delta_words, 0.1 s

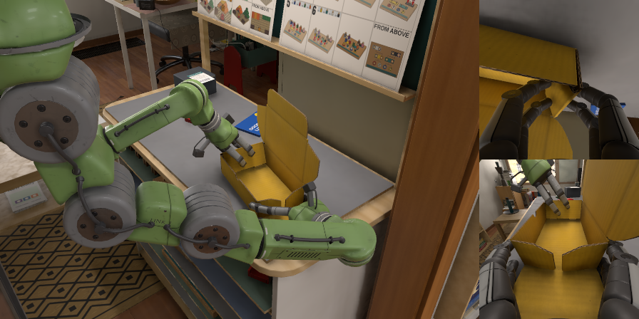R 86 675 806, -49 27 83, 86 0 51, 126, tips 19 -75 145, 18 75 146, -18 74 146, -18 -78 144. L -10 657 986, 48 83 28, -59 7 80, 25, tips 19 21 147, 18 -20 147, -18 -19 147, -18 19 147. Base. Camera 718, -1 56 83, 100 2 0

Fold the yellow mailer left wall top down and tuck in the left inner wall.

R right 0 tipaway 0 close 6t500500501i500497501m500500500r500500500 L right 1 up 5 away 3 tipaway 3 ccw 2 tipright 9 close 15t500497499i500502499m500500500r500501500 B500500500
